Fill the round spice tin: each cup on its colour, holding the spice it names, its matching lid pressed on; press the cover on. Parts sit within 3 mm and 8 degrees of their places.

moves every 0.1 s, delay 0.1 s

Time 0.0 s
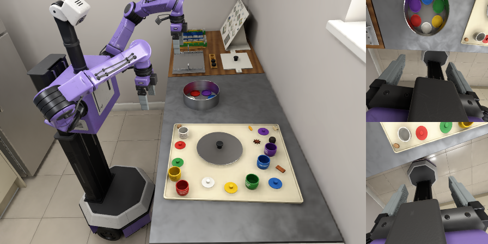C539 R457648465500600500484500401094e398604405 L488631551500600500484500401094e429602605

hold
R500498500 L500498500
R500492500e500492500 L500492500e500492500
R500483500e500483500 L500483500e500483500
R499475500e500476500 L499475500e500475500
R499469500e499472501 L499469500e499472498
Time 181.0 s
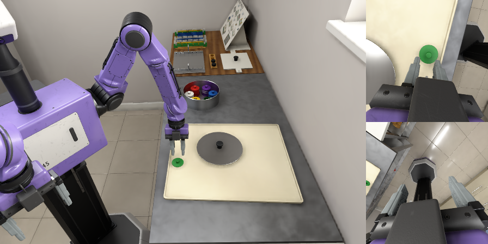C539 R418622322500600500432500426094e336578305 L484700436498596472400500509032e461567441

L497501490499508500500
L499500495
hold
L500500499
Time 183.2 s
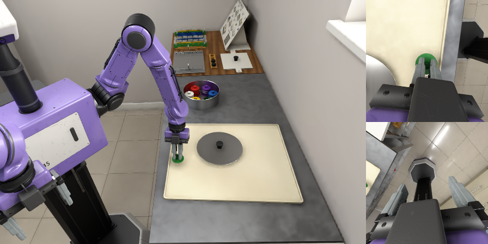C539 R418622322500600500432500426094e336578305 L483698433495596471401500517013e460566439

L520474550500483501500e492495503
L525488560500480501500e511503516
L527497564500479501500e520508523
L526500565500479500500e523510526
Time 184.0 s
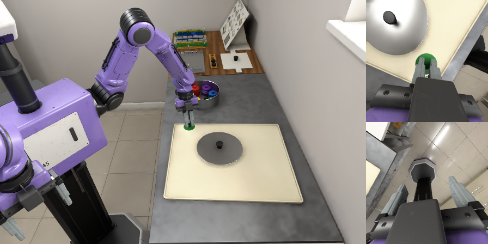C539 R418622322500600500432500426094e336577305 L498687471508595471404500473013e462566449

L526501566501478500500e519518530
L526500566501479500500e518519531
L525500566501479500500e516521531
L525500566501478499500e515523531
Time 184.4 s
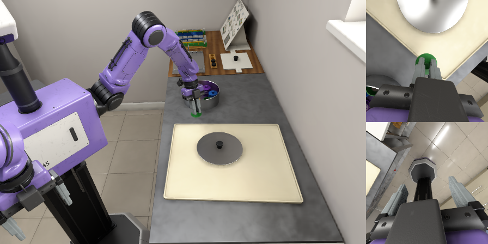C539 R418622322500600500432500426094e336577305 L507687494514596474414499449013e469573459

L525500565501478499500e513525532
L525500565500478499500e512527532
L525500564500479500500
L522500559501481500500
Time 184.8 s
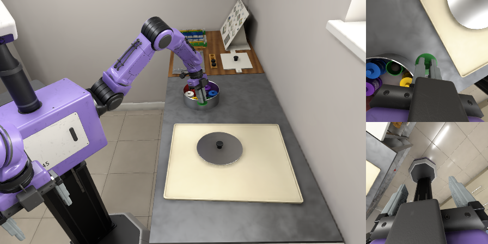C539 R418622322500600500432500426094e336578305 L516687517521596479430499429013e474581471

L518500550501484500500
L513500535501488499500
L508500522501492499500
L504500511
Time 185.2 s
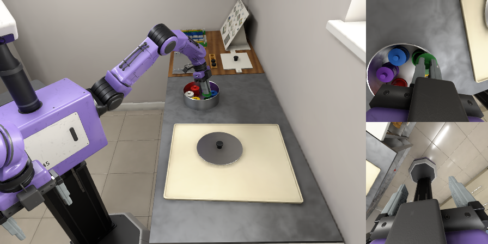C539 R418622323500600500432500426094e336578305 L523687535524596483446499416013e476590481

hold
hold
hold
L501512500
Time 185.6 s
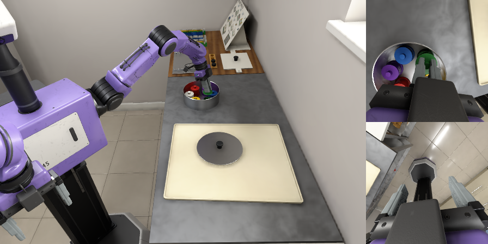C539 R418622322500600500432500426094e336577305 L524687538525596485449500414013e476592482

L501523500
L501529500
L500526500
L500520500
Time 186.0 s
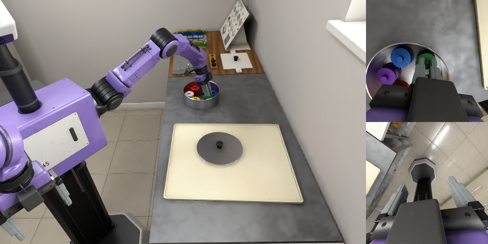C539 R418622322500600500432500426094e336577305 L525694538525596485449500414013e477595484

L500515500
L500511500
L500510500
hold
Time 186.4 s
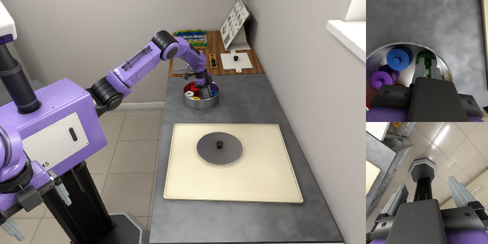C539 R417622322500600500432500426094e336577305 L525699538526595485449501414013e477598486

L500510500
hold
hold
hold
L500505500
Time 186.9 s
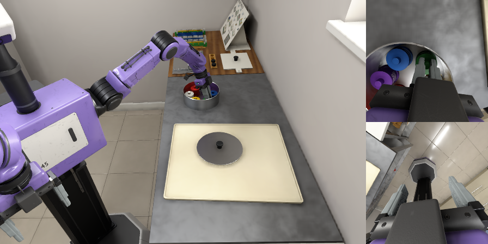C539 R417622322500600500432500426094e336577305 L524699538526595485449501414013e477598486

L500500500499499501511
hold
L501499501
L500498500
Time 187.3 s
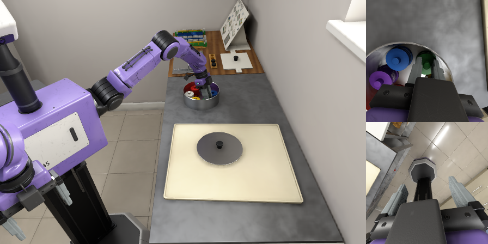C539 R418622323500600500432500426094e336578305 L525699538525595485449500414024e477598486

L500496500
L500483499
L500470497e500484486
L501466482501496502500e501474472
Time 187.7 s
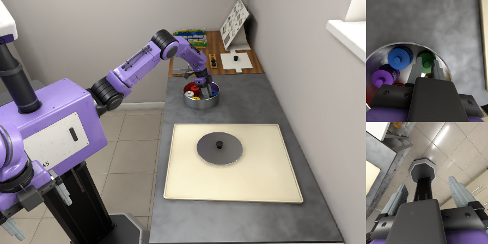C539 R418622322500600500432500426094e336577305 L525696538526595485449500414024e477597485

L502473464502492504500e503471460
L504486448502488505500e505473451
L504498441502486506524
L504506438502486506500
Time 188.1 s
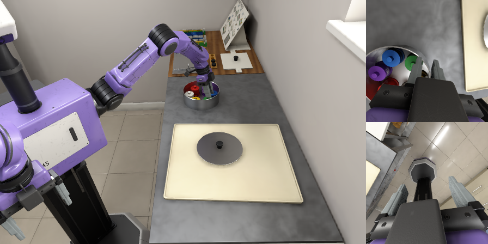C539 R418622322500600500432500426094e336577305 L526687525523597490459500409025e478588473

L504508438502486506500
L504508438502486506500
L503508437501485507500e502500445
L503509437501485507500e501504446
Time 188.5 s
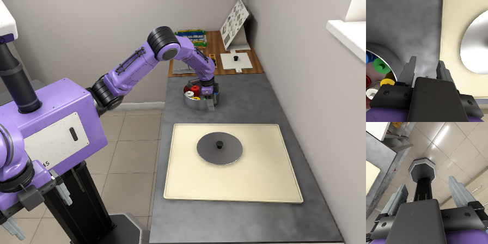C539 R418622323500600500432500426094e336577305 L527690503517598496476501403048e479583454

L504510437500485507500e499507448
L504510437500486506500e496508451
L504509437500486506500
L503509437500486506500
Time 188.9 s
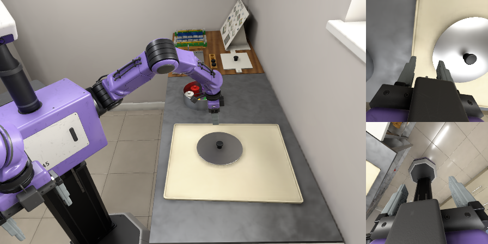C539 R418622322500600500432500426094e336577305 L529693480510600500494500400048e479585435

L503509439499486506500
L503508446499487506500
L503507455499489505500
L502504469499492503500
